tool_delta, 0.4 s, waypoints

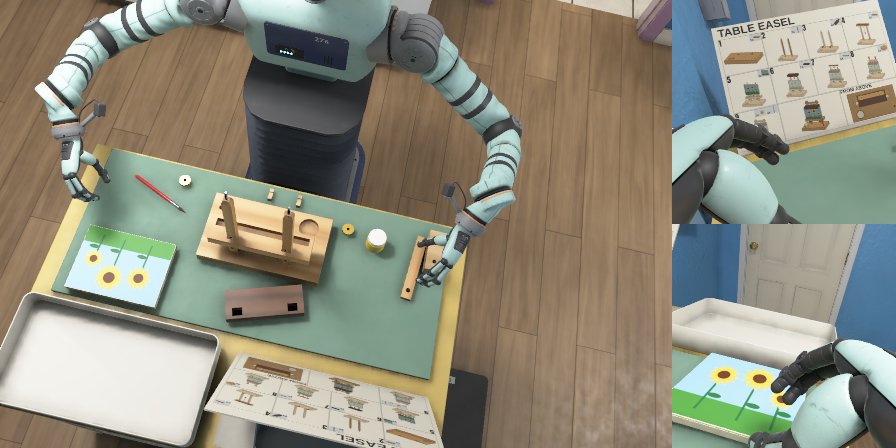R -401 1169 580, 53 79 -30, -35 -12 -93, 34, tips 13 16 104, 20 63 105, 5 63 105. L 287 1167 434, -61 79 -5, 7 12 99, 74, tips 12 4 105, 20 -83 106, 6 -83 105. Base. Camera 1312, 8 91 40, 100 -9 0

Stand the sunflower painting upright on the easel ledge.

R481495524500501500501t500500500i500500500m500500500 L482504525500501500501t500500500i500500500m500500500 B500500500
